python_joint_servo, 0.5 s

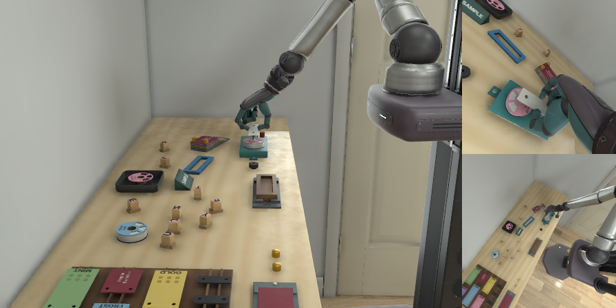R joints 83 55 38 110 1 0 -59, 420 -307 60, 0 0 -100, 99 -11 0, 13, tips 17 27 107, 18 65 108, 6 44 64, -10 42 58, -22 41 52. Torso joints 731. Base. Camera 580 1262 516, -5 -95 -32, -100 6 -1
arm.servo_j([1.442, 0.959, 0.669, 1.918, 0.016, 0.002, -1.028])
arm.gripper.move(0.013)
arm.move_thumb(0.017, 0.027, 0.107)
arm.move_index(0.018, 0.065, 0.108)
arm.move_middle(0.006, 0.044, 0.064)
arm.move_ring(-0.010, 0.042, 0.058)
arm.move_little(-0.022, 0.041, 0.052)
torso.move(0.731)
base.move(0.000, 0.000, 0.000)

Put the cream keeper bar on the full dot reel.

arm.servo_j([1.454, 0.985, 0.672, 1.908, -0.003, 0.006, -1.047])
arm.gripper.move(0.000)
arm.move_thumb(0.018, 0.029, 0.105)
arm.move_index(0.018, 0.060, 0.106)
arm.move_middle(0.006, 0.044, 0.065)
arm.move_ring(-0.011, 0.042, 0.058)
arm.move_little(-0.021, 0.040, 0.053)
